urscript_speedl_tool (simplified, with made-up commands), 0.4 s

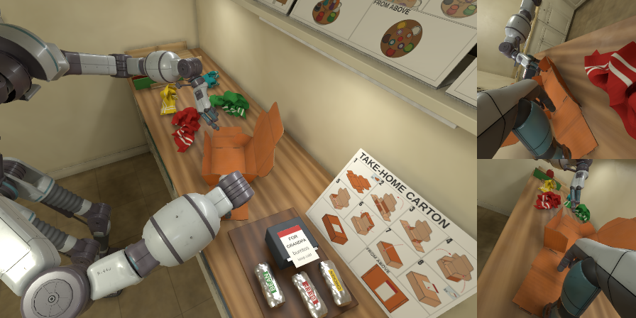R -27 776 555, 0 100 0, -4 0 100, 50, tips 21 10 153, 21 106 154, 8 55 93. L -93 715 975, 52 85 8, -9 -4 100, 54, tips 22 -7 154, 22 -109 155, 9 -54 93. Base. Camera 1659, 1 70 71, 100 -2 0

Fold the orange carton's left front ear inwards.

right: speedl(in_tool([0.000, 0.000, 0.000, 0.00, 0.00, 0.00]), a=5)
right: rq_move(149)
right: set_thumb([0.000, 0.000, 0.000])
right: set_index([0.000, 0.003, 0.001])
right: set_middle([0.000, 0.000, 0.000])
left: speedl(in_tool([0.157, 0.015, -0.027, 0.00, -0.08, 0.03]), a=5)
left: rq_move(169)
left: set_thumb([0.000, -0.012, 0.000])
left: set_index([0.001, 0.017, 0.000])
left: set_middle([0.002, 0.000, -0.002])
set_base([0.000, 0.000, 0.000])
